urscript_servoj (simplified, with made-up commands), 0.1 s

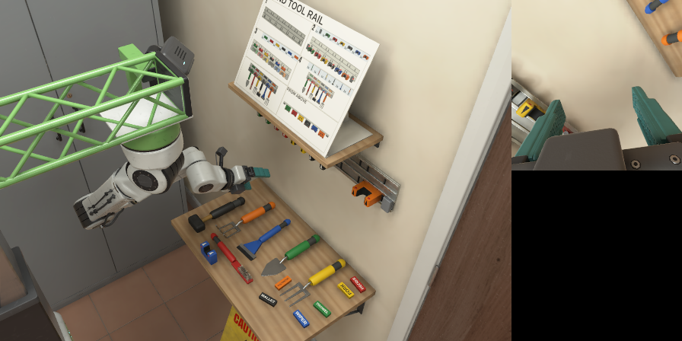R joints -130 46 119 147 -22 -56 98, 679 83 314, 87 2 -50, -44 50 -75, 84. Torso joints 594. Base. Camera 54 -841 1375, 41 61 -68, 83 -56 0
servoj([-2.2687, 0.8057, 2.0793, 2.5650, -0.3884, -0.9807, 1.7104])
rq_move(26)
set_torso([0.594])
set_base([0.000, 0.000, 0.0000])

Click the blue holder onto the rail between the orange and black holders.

servoj([-2.2672, 0.8769, 2.0926, 2.5561, -0.4885, -1.1043, 1.9068])
set_base([0.000, 0.000, -0.0002])
